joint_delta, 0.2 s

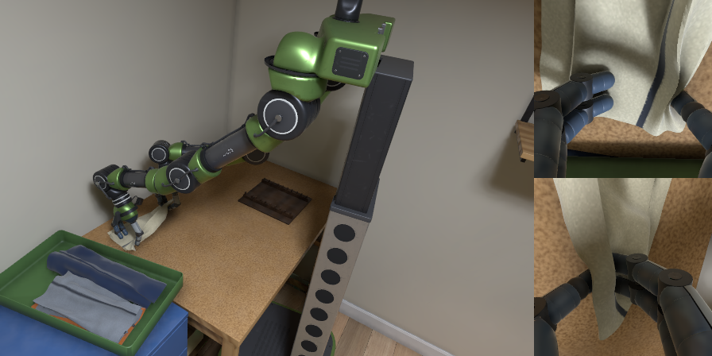R joints -25 29 60 12 -110 31, 575 12 56, 26 -2 -97, 96 -7 26, 1, tips 0 -24 143, 12 -6 144, -12 -6 144. L joints -3 40 33 -2 -109 -3, 611 195 19, 7 -1 -100, -99 11 -7, 49, tips 0 51 145, 12 -16 147, -12 -16 146. Torso joints 707. Base. Camera -107 980 939, 24 -82 -52, -93 -35 13

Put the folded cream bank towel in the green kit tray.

R500501498500500500499t500516495i500489493m500489494 L500514470501529500485t500498500i500505500m500505500 B500500500
